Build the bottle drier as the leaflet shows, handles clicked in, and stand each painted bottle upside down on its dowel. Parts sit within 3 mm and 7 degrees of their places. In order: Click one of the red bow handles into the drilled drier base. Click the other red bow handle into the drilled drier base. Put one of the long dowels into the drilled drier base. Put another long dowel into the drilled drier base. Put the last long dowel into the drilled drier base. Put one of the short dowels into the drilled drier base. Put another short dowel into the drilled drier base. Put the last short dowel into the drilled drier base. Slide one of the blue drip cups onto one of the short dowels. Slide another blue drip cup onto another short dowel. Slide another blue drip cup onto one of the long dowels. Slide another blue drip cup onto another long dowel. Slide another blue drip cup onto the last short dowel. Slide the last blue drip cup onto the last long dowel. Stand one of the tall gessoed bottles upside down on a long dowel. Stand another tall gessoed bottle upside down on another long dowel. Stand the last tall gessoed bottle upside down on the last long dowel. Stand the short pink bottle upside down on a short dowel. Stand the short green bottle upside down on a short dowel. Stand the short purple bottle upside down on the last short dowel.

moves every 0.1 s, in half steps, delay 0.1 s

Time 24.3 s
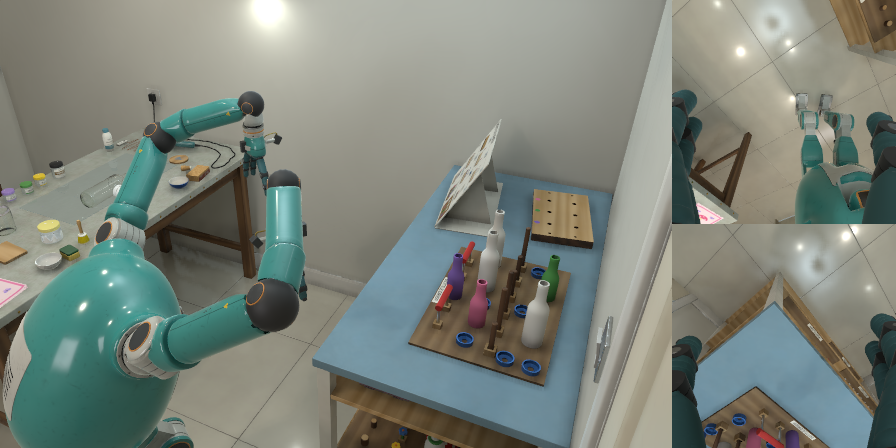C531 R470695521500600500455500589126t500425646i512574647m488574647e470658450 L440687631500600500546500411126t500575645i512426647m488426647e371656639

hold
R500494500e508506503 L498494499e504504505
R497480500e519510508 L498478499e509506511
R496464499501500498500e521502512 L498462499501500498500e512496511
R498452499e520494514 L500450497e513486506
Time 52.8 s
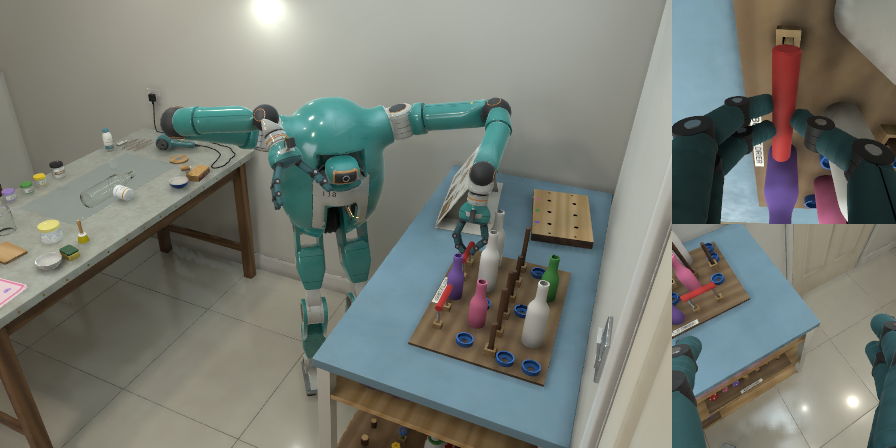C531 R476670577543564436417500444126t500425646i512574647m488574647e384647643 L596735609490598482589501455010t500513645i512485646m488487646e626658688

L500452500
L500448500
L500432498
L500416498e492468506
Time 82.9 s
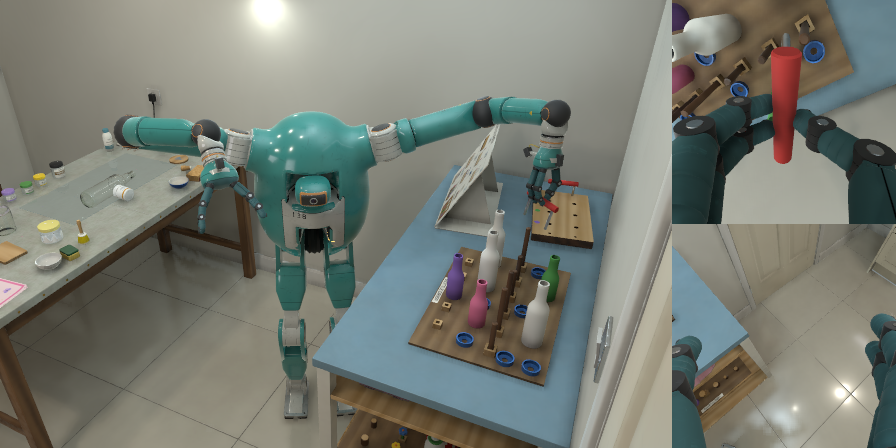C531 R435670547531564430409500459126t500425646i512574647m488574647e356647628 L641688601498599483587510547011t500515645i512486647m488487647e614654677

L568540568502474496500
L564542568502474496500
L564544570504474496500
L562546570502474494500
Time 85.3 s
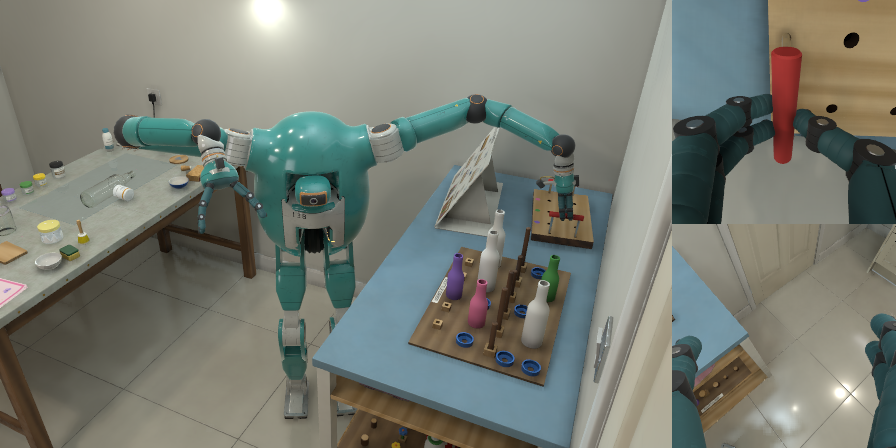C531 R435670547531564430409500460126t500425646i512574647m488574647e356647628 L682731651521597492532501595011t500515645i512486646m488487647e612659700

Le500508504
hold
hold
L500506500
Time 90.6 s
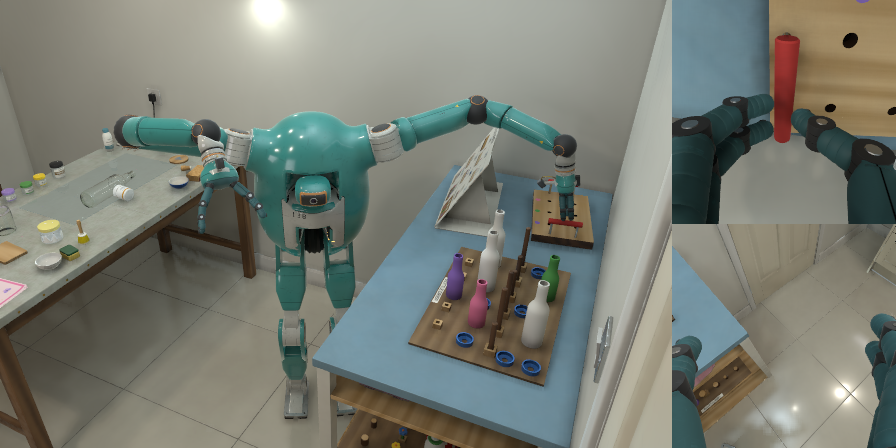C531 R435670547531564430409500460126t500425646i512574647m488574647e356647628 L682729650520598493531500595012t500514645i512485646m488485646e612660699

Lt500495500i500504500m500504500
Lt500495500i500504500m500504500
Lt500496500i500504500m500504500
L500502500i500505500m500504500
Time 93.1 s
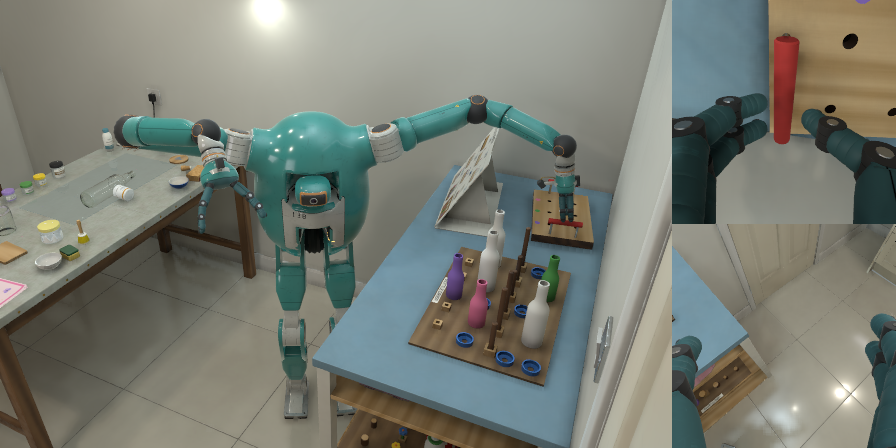C531 R435670547531564430409500460126t500425646i512574647m488574647e356647628 L682730650520598493531500595028t500523646i512479647m488479647e612659699

L500502500
L500510500
L500518500
L500520500
L500520500
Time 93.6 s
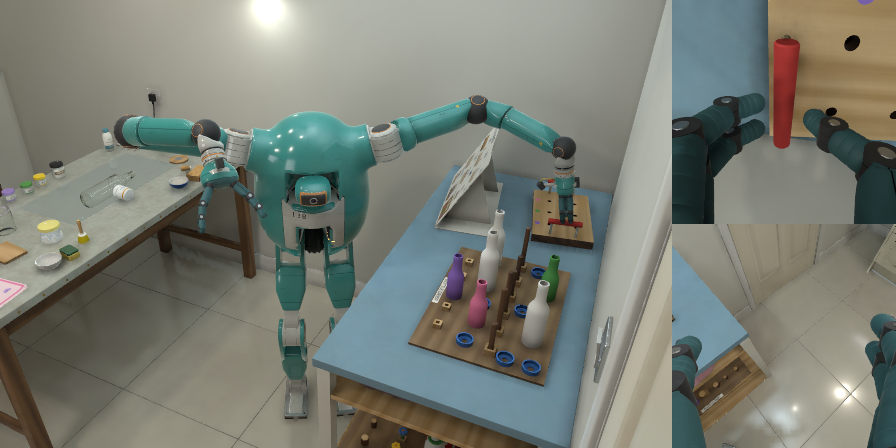C531 R435670547531564430409500460126t500425646i512574647m488574647e356647628 L682732650520598493531500595029t500524646i512478647m488477647e612659698

L500512500
L500504500
hold
Lt500495500i500505500m500505500
Lt500494500
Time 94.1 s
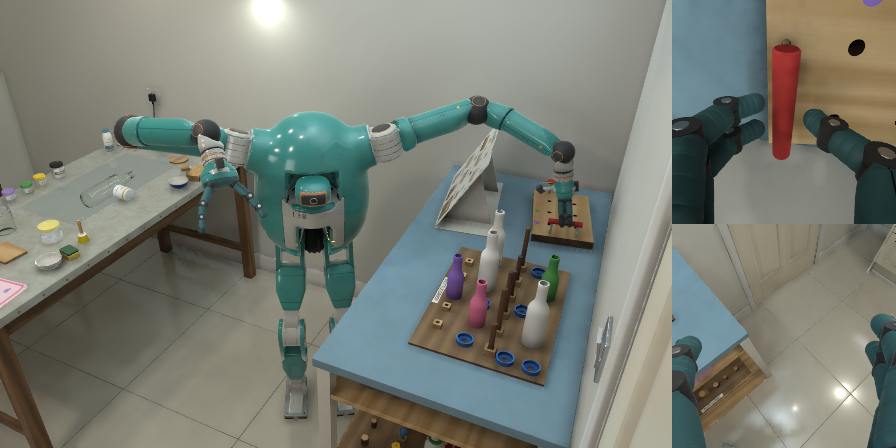C531 R435670547531564430409500460126t500425646i512574647m488574647e356647628 L682735650520598493531500595029t500524646i512478647m488477647e613660698

Lt500494500i500505500m500505500
Lt500494500i500505500m500505500
Lt500494500i500505500m500505500
Lt500494500i500505500m500505500
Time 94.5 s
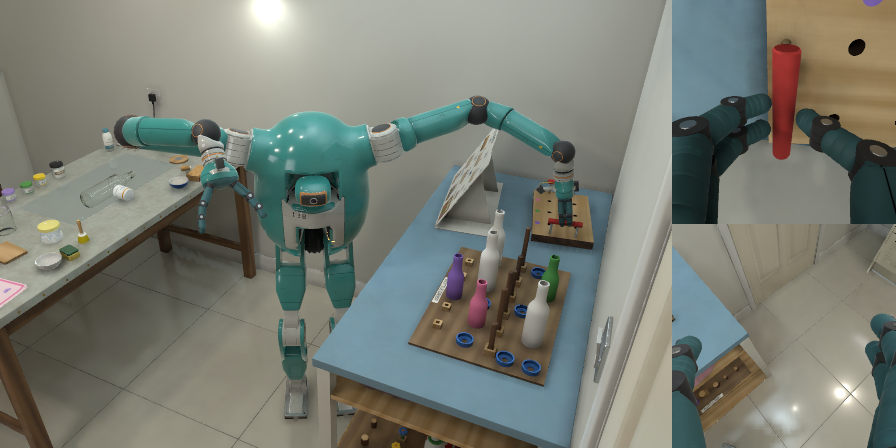C531 R435670547531564430409500460126t500425646i512574647m488574647e356647628 L682734650520598493531500595017t500517646i512483647m488483647e613660698

Lt500499500i500501500m500506500
Lt500497499i500502499m500501500
Lt500490496i500508497m500506497
Lt500483492i500513495m500511495
Lt500479489i500517493m500515493
L500498500t500480490
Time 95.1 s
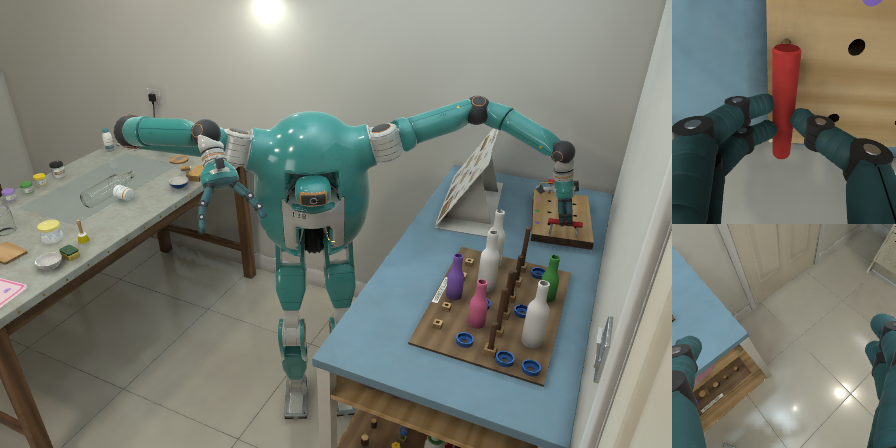C531 R435670547531564430409500460126t500425646i512574647m488574647e356647628 L682734650520598493531500595010t500513645i512485647m488488646e613660698

L500498500t500483492m500512495
Lt500487494i500514494m500509496
Lt500495498i500508497m500505498
Lt500499501i500505499m500501500
Lt500501501i500503499m500499500
hold
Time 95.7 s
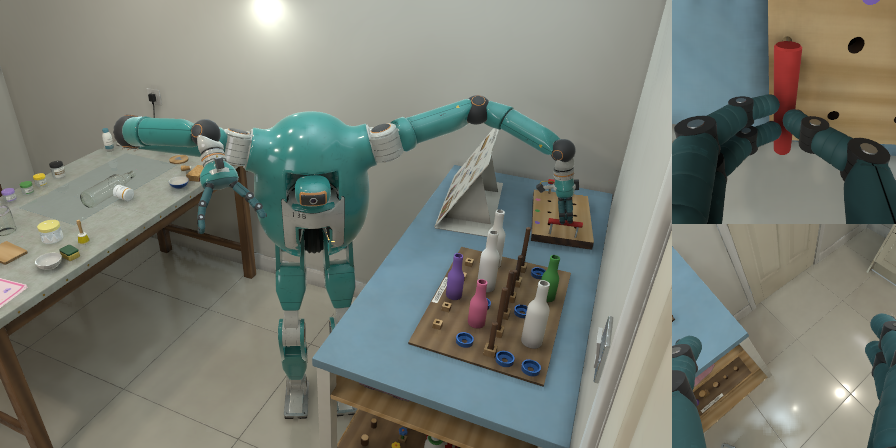C531 R435670547531564430409500460126t500425646i512574647m488574647e356647628 L682733650521598493531500595002t500509644i512488646m488491645e613659698

L500512502
L500518502i500503499m500500501e502508498
L500518502i500501500m500501500e502508498
Li500499501m500500499e502506498
Lt500503501i500498501m500498500
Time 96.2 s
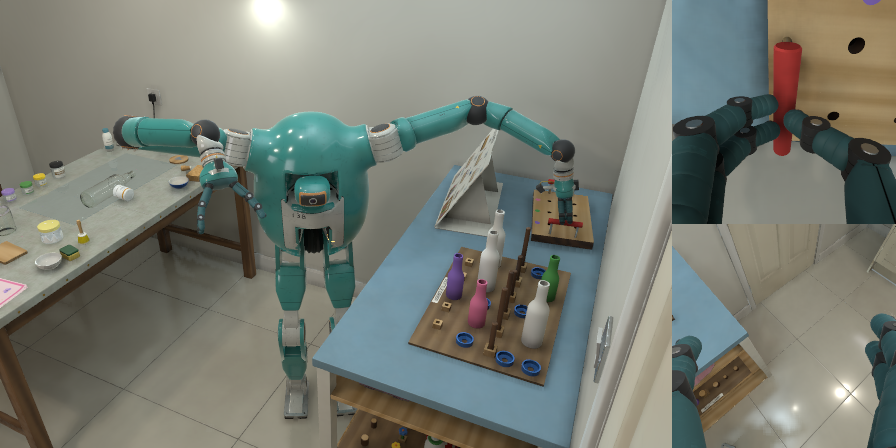C531 R435671547531564430409500460126t500425646i512574647m488574647e356647628 L682734650521597493531500595003t500509643i512487646m488490646e613660698

Lt500504501i500497500m500497500
Lt500506501i500497499m500496500
Lt500516503i500492500m500489501
Lt500518503i500491500m500487501
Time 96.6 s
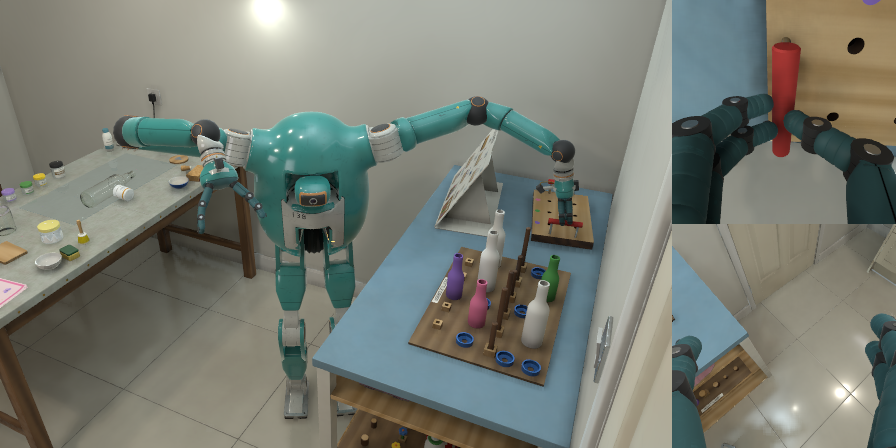C531 R435670547531564430409500460126t500425646i512574647m488574647e356647628 L682734650521598493531500595007t500510642i512483646m488487645e613660698

Lt500515502i500493500m500488501
Lt500504501i500499500m500497501
L498498500t500498500
L500492500t500496500m500503500
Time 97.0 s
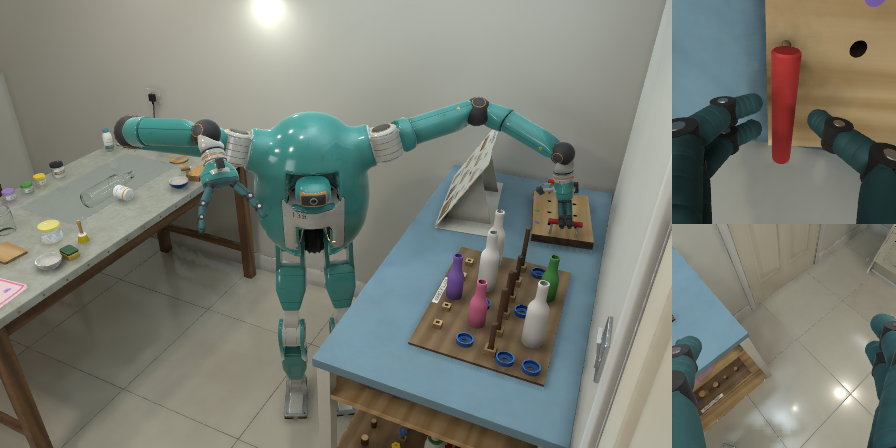C531 R435670547531564430409500460126t500425646i512574647m488574647e356647628 L682736650520598493531500595036t500528646i512476646m488475646e613661698

L502482502502500502500
L502478504
L500480504
L500490504
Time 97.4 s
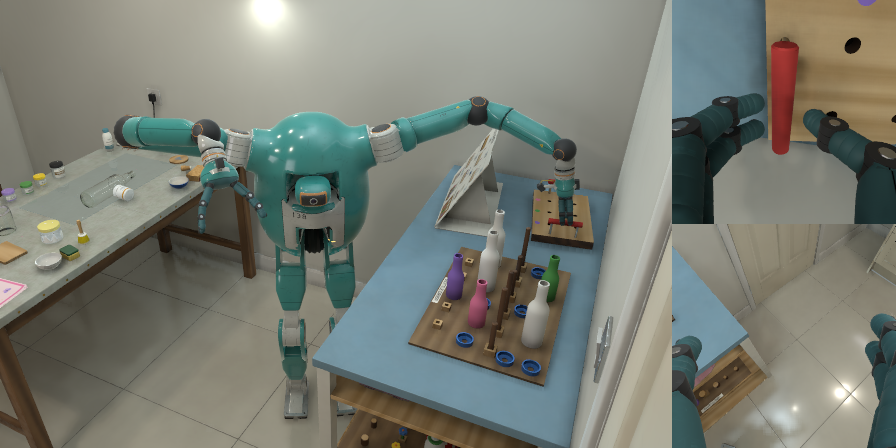C531 R435670547531564430409500460126t500425646i512574647m488574647e356647628 L682732650519598494531500595030t500524645i512477646m488477646e613660698

hold
hold
Lt500495500i500504500m500505500
hold
Lt500495500i500505500
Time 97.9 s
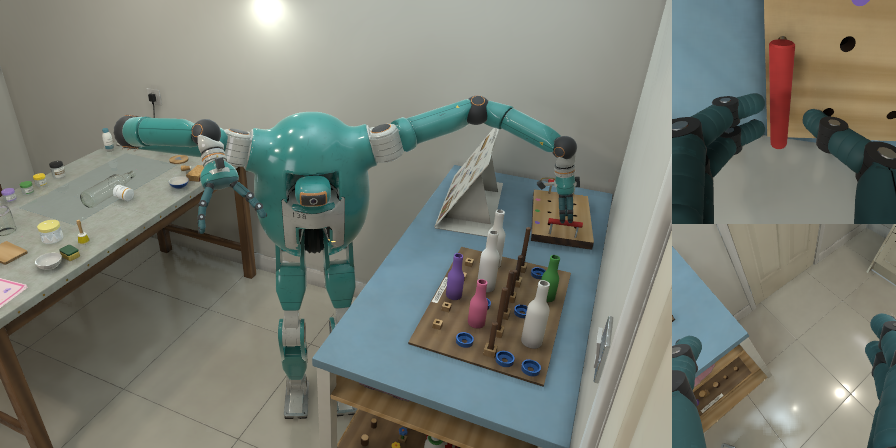C531 R435670547531564430409500460126t500425646i512574647m488574647e356647628 L682731651520598494531500595028t500523645i512478646m488478646e612660698

Lt500495500i500505500m500505500
Lt500495500i500504500m500505500
Lt500495500i500505500m500505500
Lt500495500i500505500m500505500
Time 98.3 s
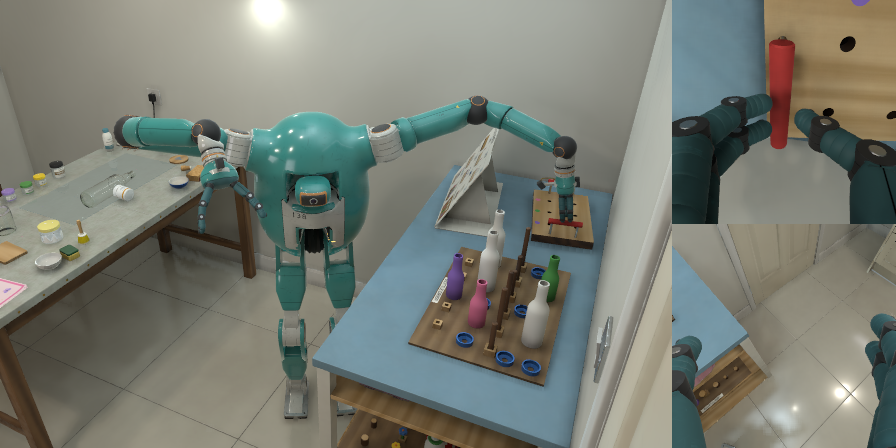C531 R435670547531564430409500460126t500425646i512574647m488574647e356647628 L682731651520598494531500595015t500516645i512484646m488484647e612660698

Lt500495500i500505500m500505500
Lt500495500i500505500m500505500
Lt500495500i500505500m500505500
Lt500495500i500502500m500505500
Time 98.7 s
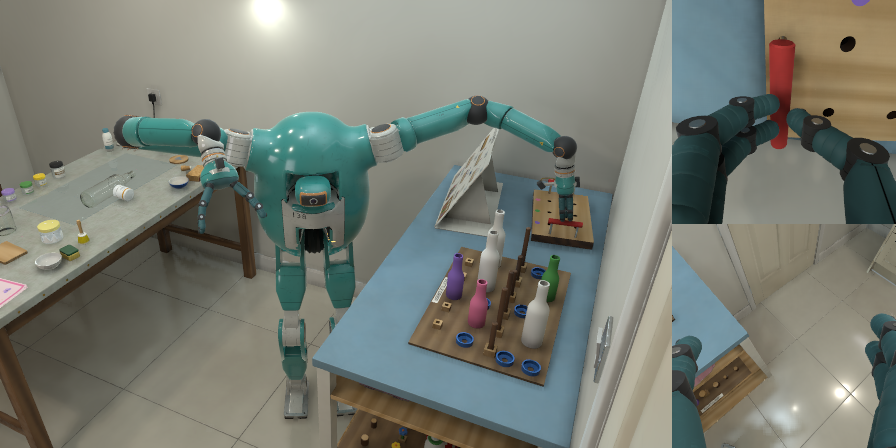C531 R435670547531564430409500460126t500425646i512574647m488574647e356647628 L682731651520598494531500595004t500510645i512489647m488490647e612660698

Lt500498500i500501500m500502500
L500504502t500496498i500505498m500503498
L500510502
L502516502i500504498
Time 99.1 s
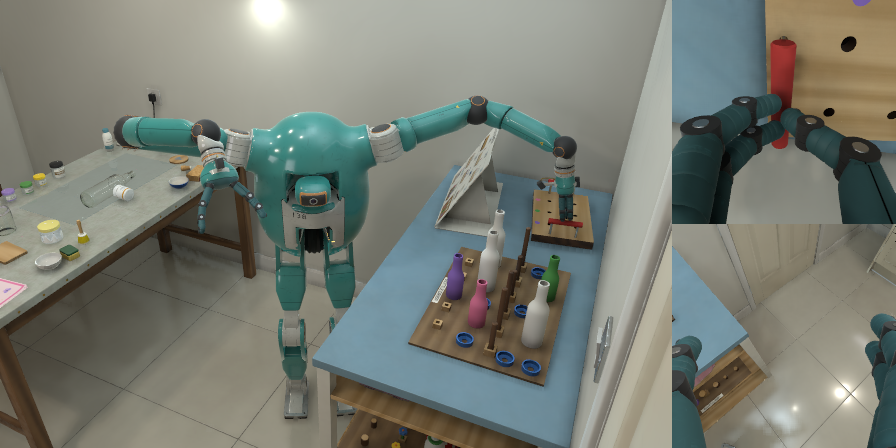C531 R435670547531564430409500460126t500425646i512574647m488574647e356647628 L682731650520598494531500595000t500506645i512490647m488494646e612660698

L502520504
L502524506
L502530506
L502532506
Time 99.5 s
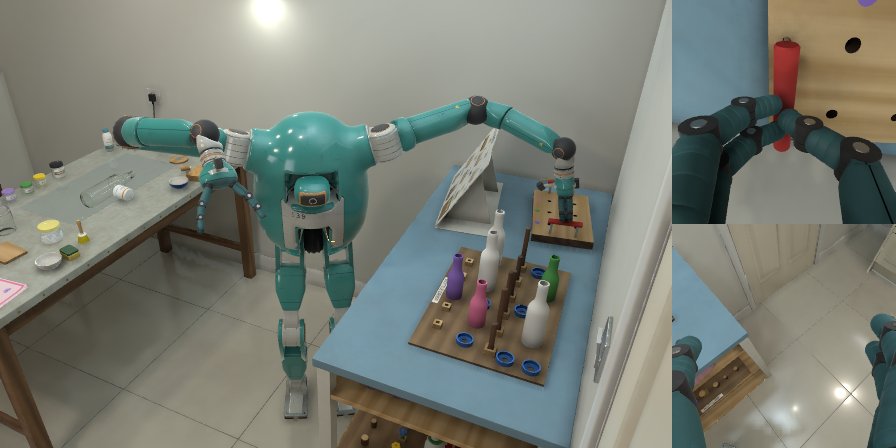C531 R435670547531564430409500460126t500425646i512574647m488574647e356647628 L682732650520598493531500595000t500504643i512490646m488494645e613660698

L502532504
hold
hold
L502522504
L502514504
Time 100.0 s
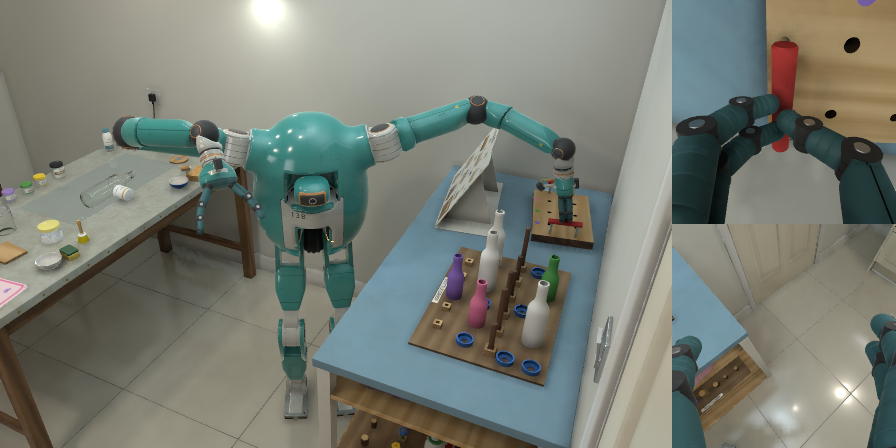C531 R434671547531564430409500460126t500425646i512574647m488574647e356647628 L682732650520598493531500595000t500503642i512488646m488494645e613660697

L502508504
L502500502
Lt500505501i500502499m500497500
L500500502t500513502i500494500m500489501
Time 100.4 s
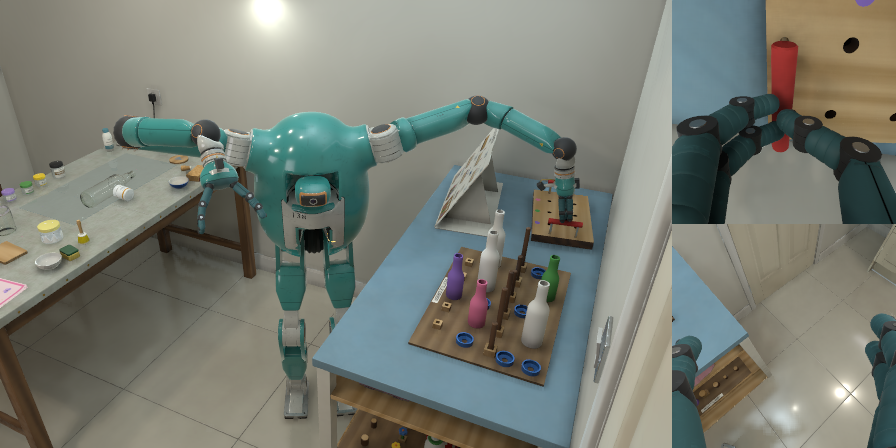C531 R435670547531564430409500460126t500425646i512574647m488574647e356647628 L682732650519598494531500595000t500504644i512489646m488494645e613660698

Lt500518502i500488501m500484502
L500500500t500515501
hold
Li500497500
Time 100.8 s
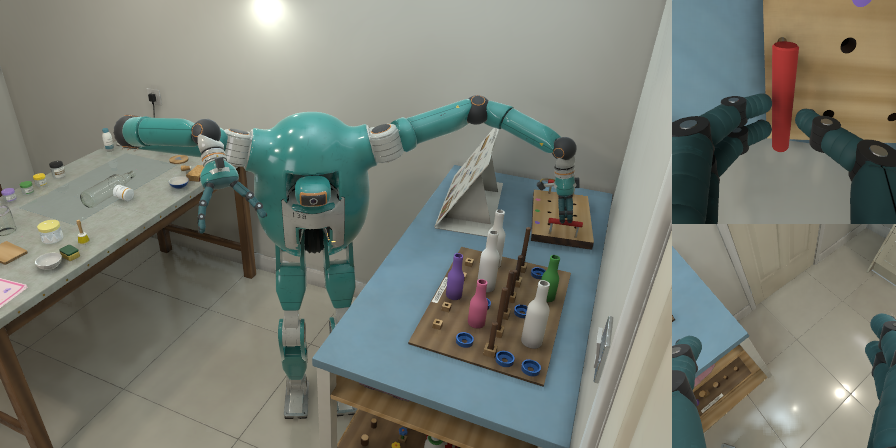C531 R435670547531564430409500460126t500425646i512574647m488574647e356647628 L682732651520598494531500595022t500520646i512481647m488481647e612659698

hold
L500502500
L500510500
L500518500
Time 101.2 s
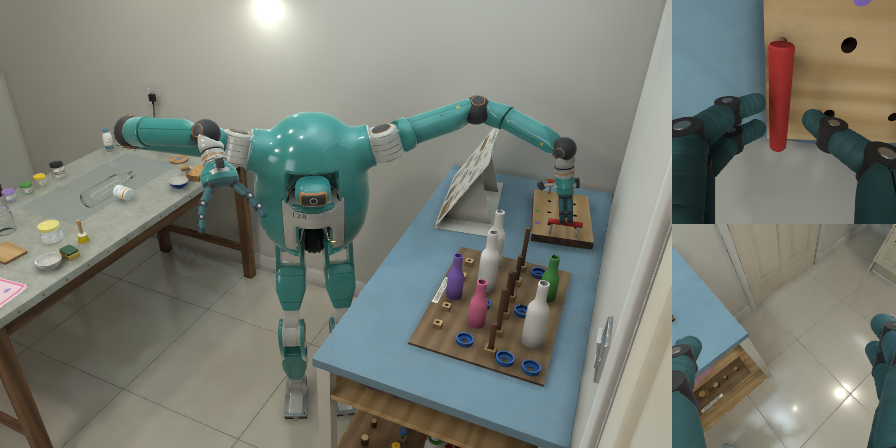C531 R435670547531564430409500460126t500425646i512574647m488574647e356647628 L682732651520598494531500595028t500523645i512478647m488478647e612659698

L500522500e502508498
L500520500e502508498
L500512500e502504498
hold
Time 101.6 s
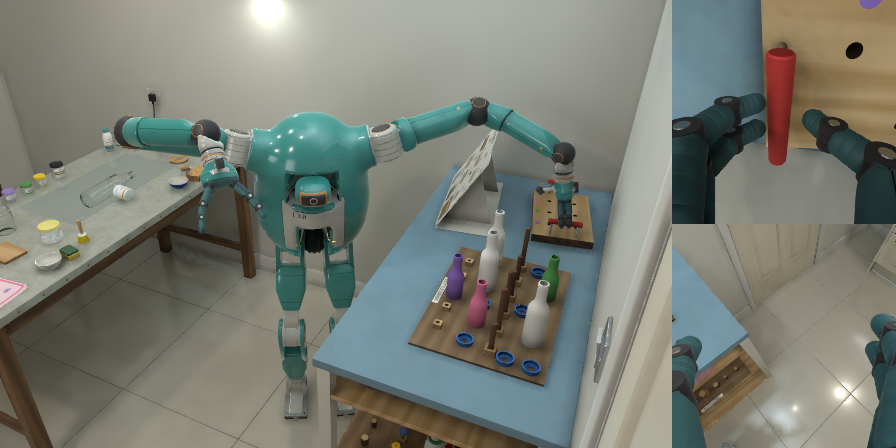C531 R435670547531564430409500460126t500425646i512574647m488574647e356647628 L682736651519598494531500595028t500523645i512478647m488478647e613661697

hold
Lt500496500i500505499m500505499
Li500506499m500506499
Lt500496501i500506500m500506500
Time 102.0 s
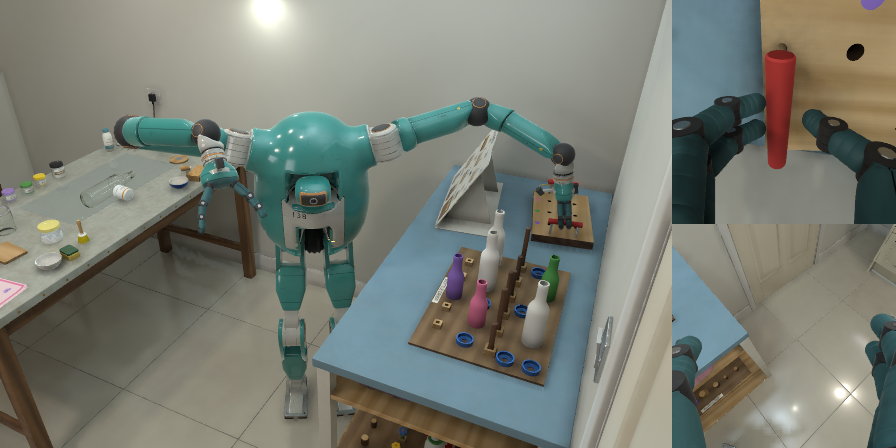C531 R435670547531564430409500460126t500425646i512574647m488574647e356647628 L682737651519598494531500595027t500522645i512479647m488479647e613661697

Lt500496500i500505500m500499500
Lt500495500i500499500m500499500
Lt500494500
Lt500495500
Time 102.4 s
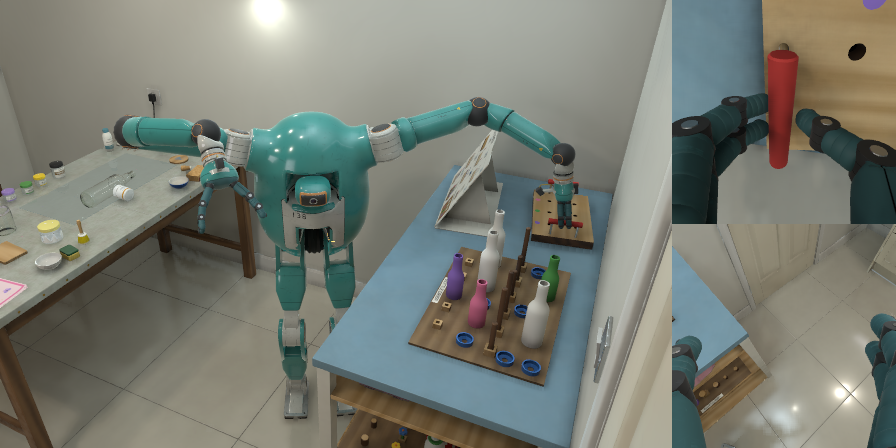C531 R435670547531564430409500460126t500425646i512574647m488574647e356647628 L682737650519598494531500595019t500517646i512482647m488481647e613661697

Lt500495500
Lt500495500
Lt500497499i500503499m500503499
Lt500491495i500509497m500509497
Lt500485492i500515495m500515495
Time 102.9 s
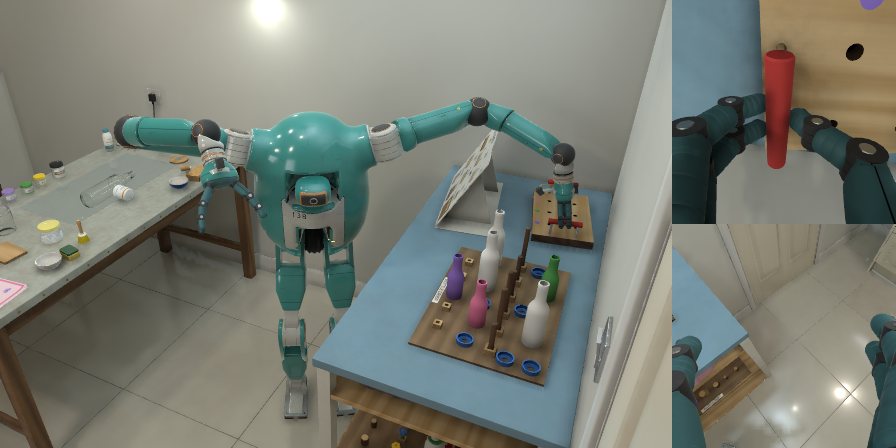C531 R435670547531564430409500460126t500425646i512574647m488574647e356647628 L682737651519598494531500595014t500511646i512481647m488480647e613661697

Lt500482490i500516494m500516494
L500496500t500483491
L500494500i500514495
Lm500515495
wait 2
Lt500491496i500507498m500508498
Lt500499500i500501500m500501500
Lt500502500i500499500m500499500
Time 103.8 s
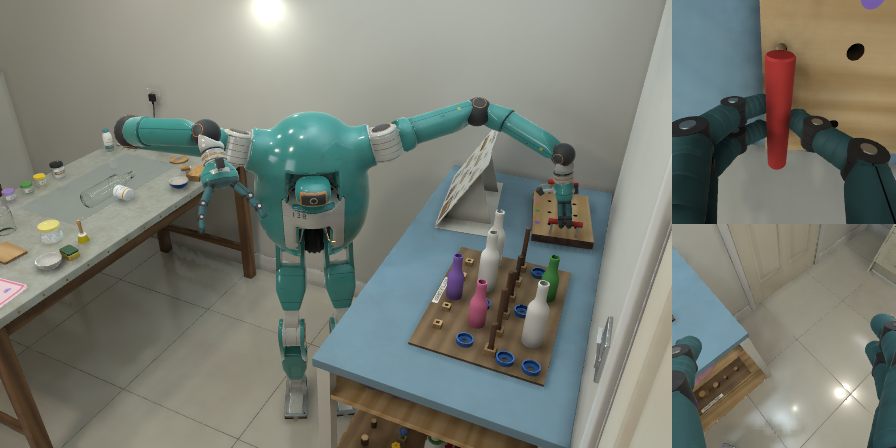C531 R435670547531564430409500460126t500425646i512574647m488574647e356647628 L682737651519598494531500595012t500511645i512482647m488481647e613661697

Lt500502500i500498500m500497500
Lt500503499i500497499m500496499
Lt500511499i500492499m500492499
Lt500513500i500491500m500494500
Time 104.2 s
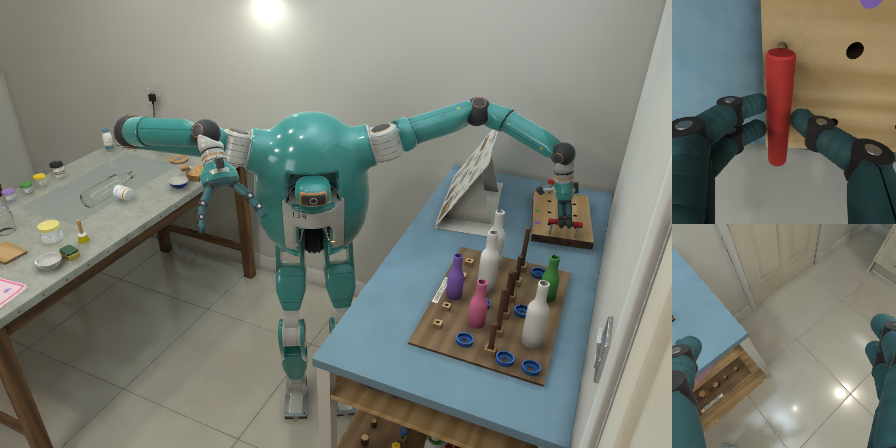C531 R435670547531564430409500460126t500425646i512574647m488574647e356647628 L682736651520598494531500595019t500514645i512479646m488478646e613661697

Li500495500m500498500
Li500500501
Lt500501500i500502500
L500488500
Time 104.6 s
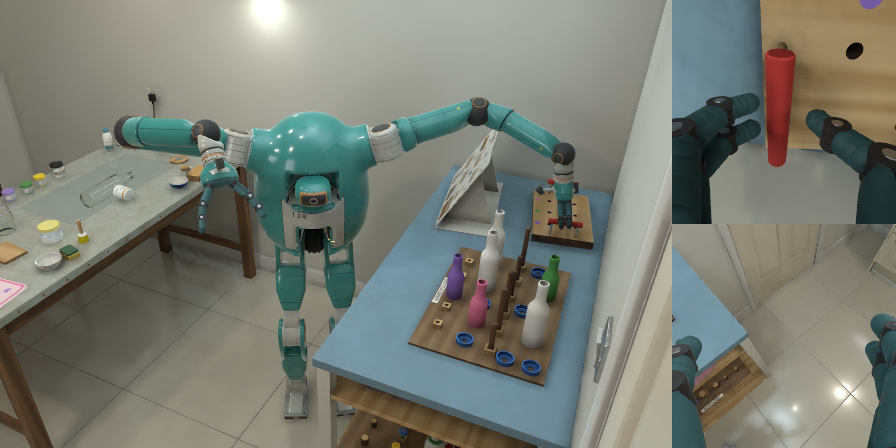C531 R435670547531564430409500460126t500425646i512574647m488574647e356647628 L682736651520598494531500595035t500526645i512474647m488474646e613661697

L500466500
L498452500
L498452500
L497458490500506502500
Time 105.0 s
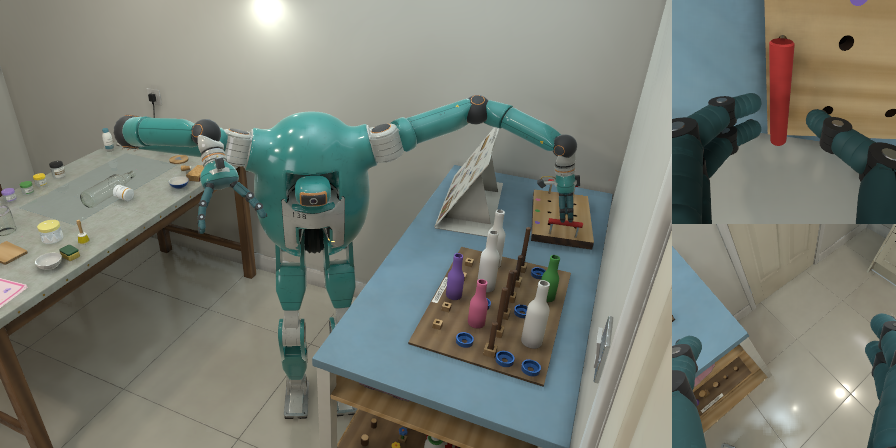C531 R435670547531564430409500460126t500425646i512574647m488574647e356647628 L682729651520598494531500595035t500526645i512475646m488474646e612659698

L489466475502512502500
L479474455502516502500
L466476434502520502500e507500478
L457476421502520504500e508500470
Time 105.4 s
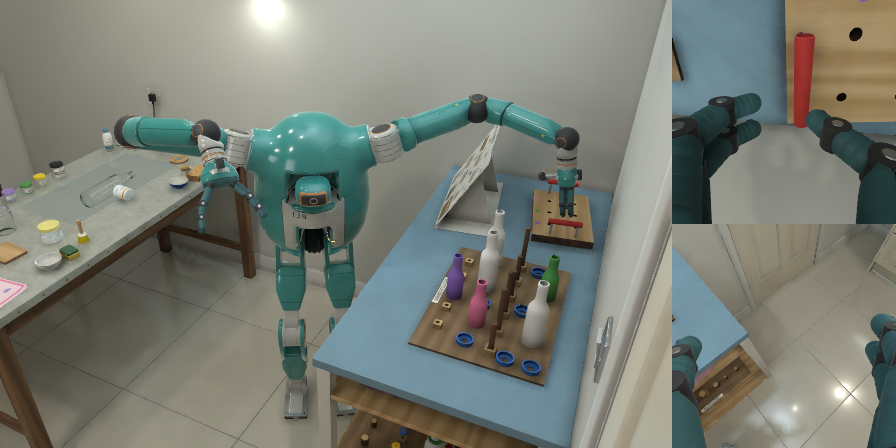C531 R435670547531564430409500460126t500425646i512574647m488574647e356647628 L679721644518598493540499592035t500526645i512475646m488474646e612658697

L453478413502520504500e508496462
L449482411502518502500e506494458
L449482411500516502500e507494456
L449484413502516502500
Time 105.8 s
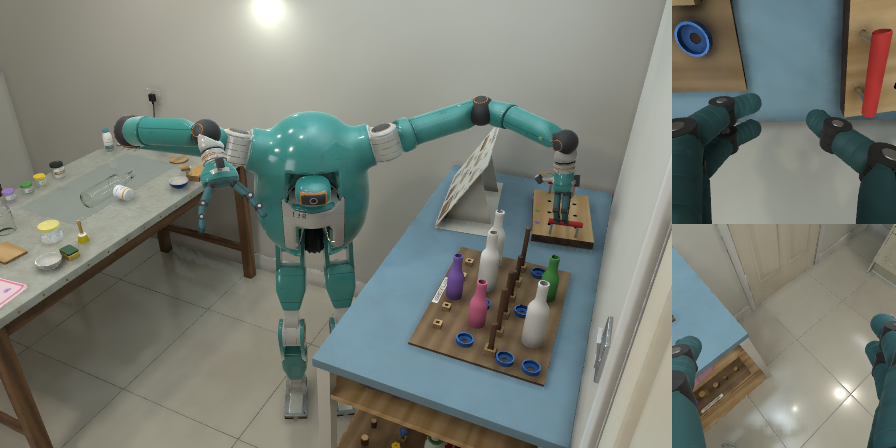C531 R435670547531564430409500460126t500425646i512574647m488574647e356647628 L668717625515599492553499585035t500526645i512475646m488474646e614657690

L447482413500516502500
L445486415500514502500
L445486413500514502500
L443486412500514502500
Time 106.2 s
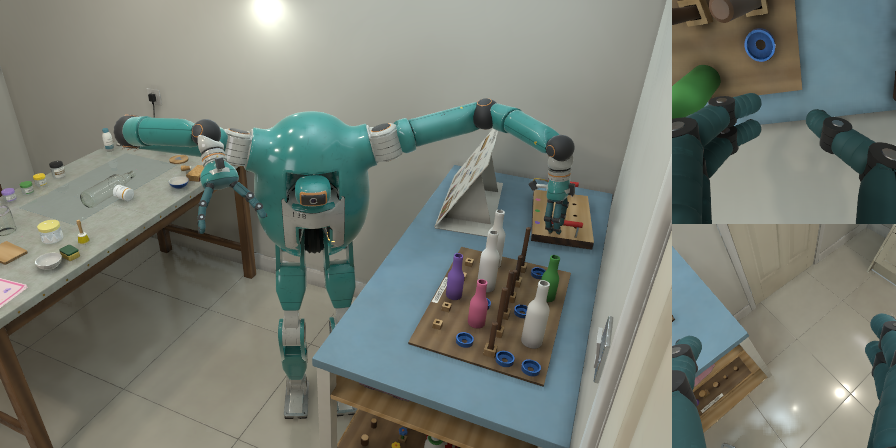C531 R435670547531564430409500460126t500425646i512574647m488574647e356647628 L656713605512599491562499578035t500526645i512475646m488474646e615656678

L441486414500512502500
L441484416500510502500
L441484418500510502500
L439486418500510500500
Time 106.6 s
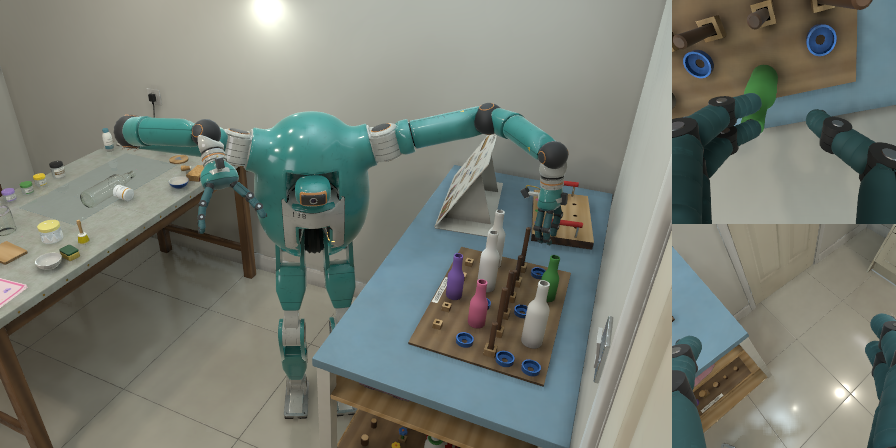C531 R435670547531564430409500460126t500425646i512574647m488574647e356647628 L644710586510599490569500572035t500526645i512475646m488474646e614655664

L437486418500510500500
L437486420500508500500e476490428
L435488420500508500500e470486428
L435488420500508500500
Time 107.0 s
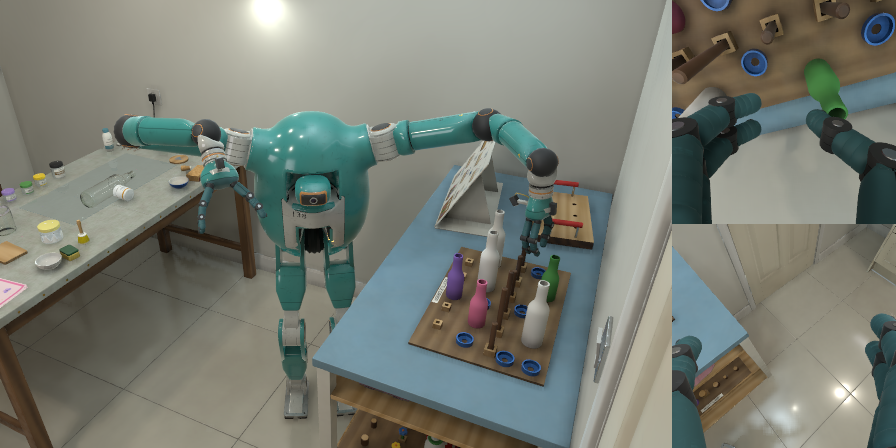C531 R435670547531564430409500460126t500425646i512574647m488574647e356647628 L630706568509599490574500568035t500526645i512475646m488474646e610653649

L433492422502508500500
L433486422500508500500
L434492424500508500500
L440498432500510500500
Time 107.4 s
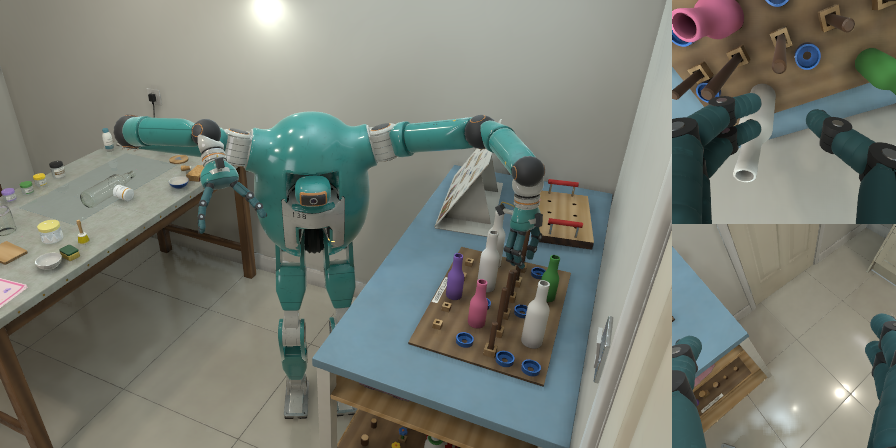C531 R435670547531564430409500460126t500425646i512574647m488574647e356647628 L617704553508599490577500563035t500526645i512475646m488474646e601652632

L447502443500510500500
L459504455500508500500
L474508470500508502500
L487510485498508502500
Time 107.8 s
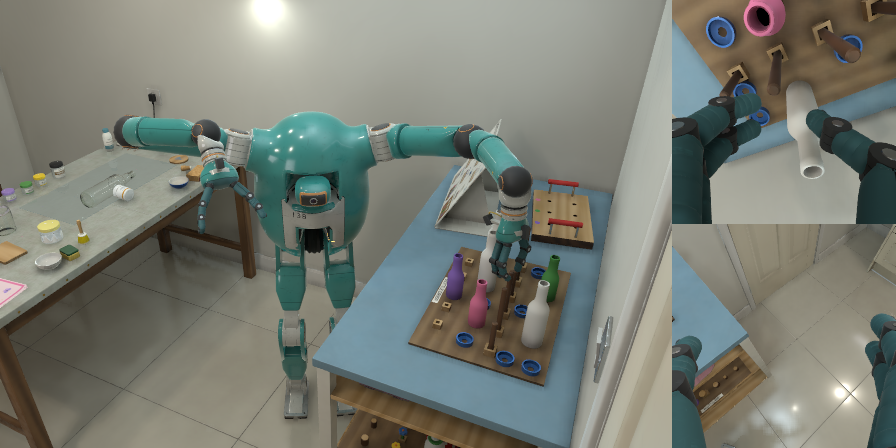C531 R435670547531564430409500460126t500425646i512574647m488574647e356647628 L604705539507599490582500557035t500526645i512475646m488474646e591654619

L494508494498504500500
hold
hold
hold
L502518504
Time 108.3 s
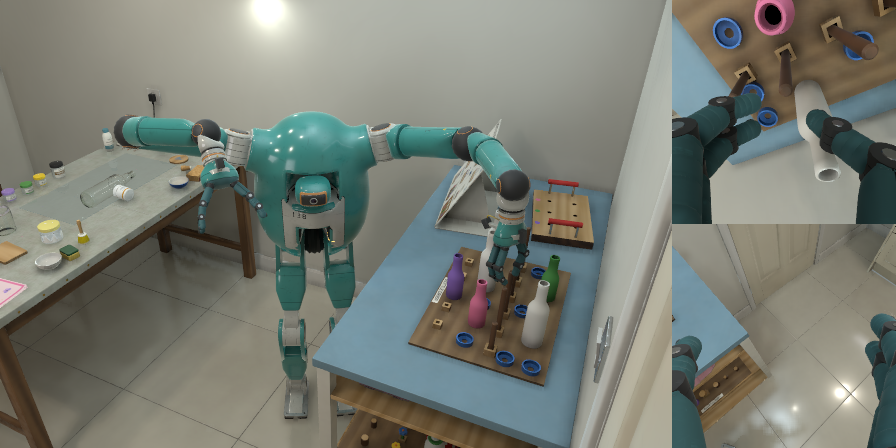C531 R435670547531564430409500460126t500425646i512574647m488574647e356647628 L603706538507599489583500555035t500526645i512475646m488474646e589655618

L501538510
L504548508502500500500
L502546504
L500538500
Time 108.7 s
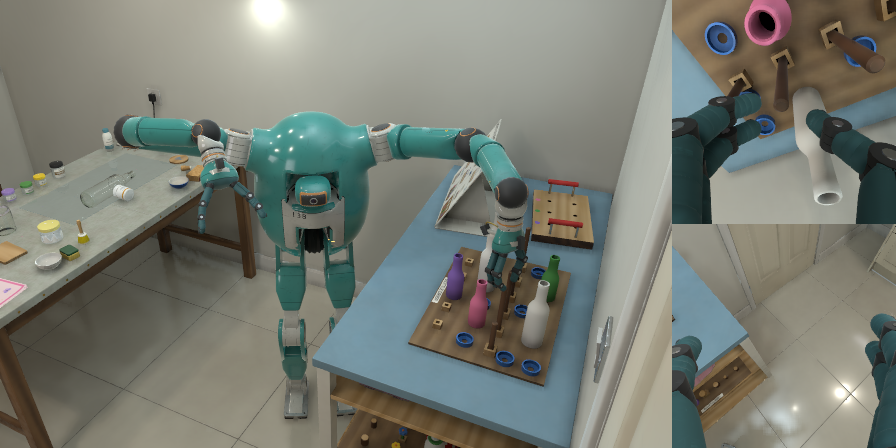C531 R435670547531564430409500460126t500425646i512574647m488574647e356647628 L603711539507599490583500555035t500526645i512475646m488474646e592657619

L500528500
L500516500
hold
hold
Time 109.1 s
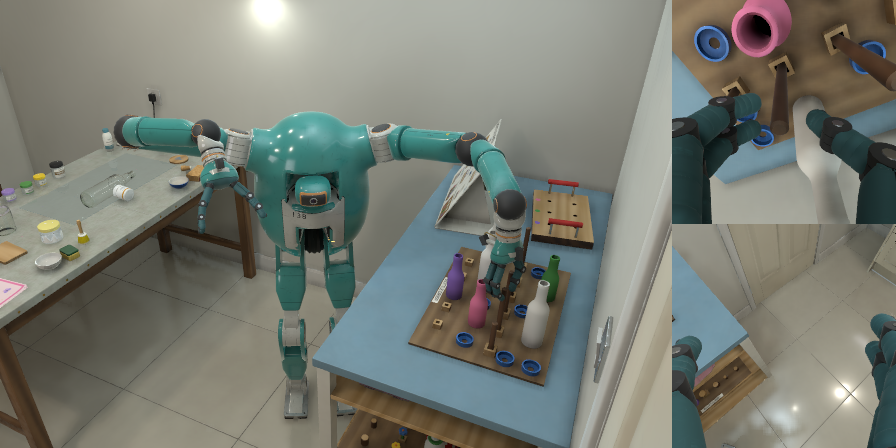C531 R435670547531564430409500460126t500425646i512574647m488574647e356647628 L603719539507599490583500555035t500526645i512475646m488474646e593660619

Lt500496500i500504500m500504500
Li500505500
Lt500496500m500504500
Lt500496500i500505500m500504500
Lt500496500i500505500m500504500
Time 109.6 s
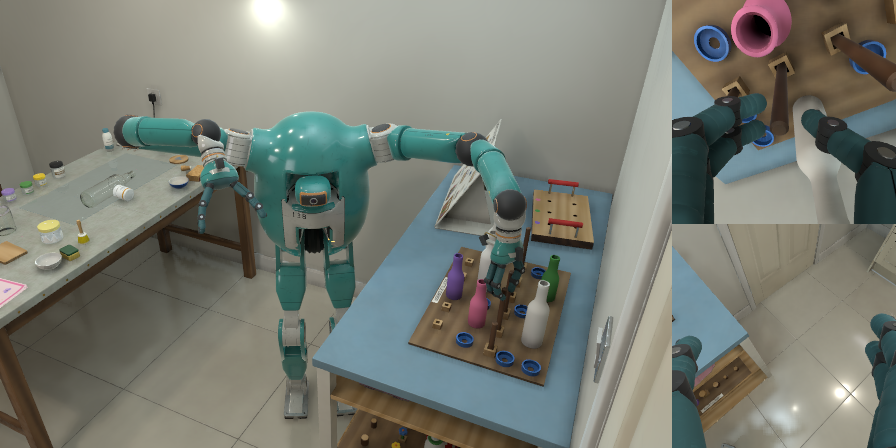C531 R435670547531564430409500460126t500425646i512574647m488574647e356647628 L603719539507599490583500555027t500522645i512479646m488478646e593660619

Lt500496500i500505500m500504500
Lt500496500i500505500m500504500
Lt500496500i500505500m500504500
Lt500496500i500505500m500504500
